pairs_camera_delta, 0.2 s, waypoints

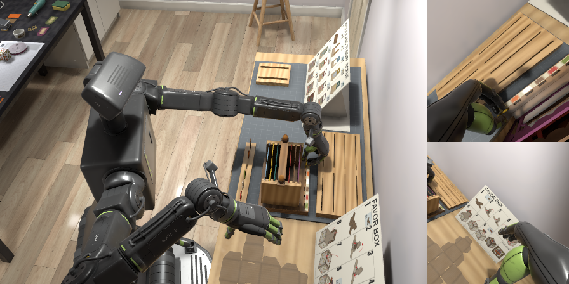R 96 225 1071, 7 67 74, 100 -10 -1, 96, tips 15 -12 123, 21 106 124, 4 106 125, -13 107 122, -28 104 102. L 352 67 1616, -36 56 74, -91 -40 -13, 8, tips 15 -35 125, 24 -58 125, 6 -57 126, -10 -41 60, -22 -40 55. Base. Camera 1332, -7 -67 -74

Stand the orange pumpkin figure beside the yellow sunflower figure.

R: position x=+0 y=+0 z=+0 rotation rx=-0.1 ry=+0.0 rz=+0.0 thumb thumb_x=+0 thumb_y=+0 thumb_z=+0 | L: position x=+0 y=+0 z=+0 grip=+1 thumb thumb_x=+0 thumb_y=+1 thumb_z=+0 index index_x=+0 index_y=+1 index_z=+0 middle middle_x=+0 middle_y=-1 middle_z=+0 ring ring_x=+0 ring_y=+0 ring_z=+2 little little_x=+0 little_y=+0 little_z=+2 | base forward=+0 left=+0 turn_left=+0.0
